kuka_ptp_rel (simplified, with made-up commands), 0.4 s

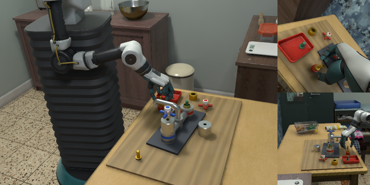R joints -6 6 110 7 -66 -3, 412 -251 75, 0 -1 -100, 100 8 0, 37, tips 15 21 124, 24 73 125, 6 73 125, -10 40 63, -22 40 56. Torso joints 410. Base. Camera 512 -1253 682, -16 85 -50, 99 15 -7

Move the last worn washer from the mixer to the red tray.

PTP_REL {A1 10.26, A2 3.79, A3 -1.24, A4 1.48, A5 -8.63, A6 5.39}
SET_middle({middle_x 1.0, middle_y -0.1, middle_z 0.0})
SET_ring({ring_x 0.1, ring_y 0.0, ring_z 1.9})
SET_little({little_x 0.2, little_y -0.5, little_z 1.0})
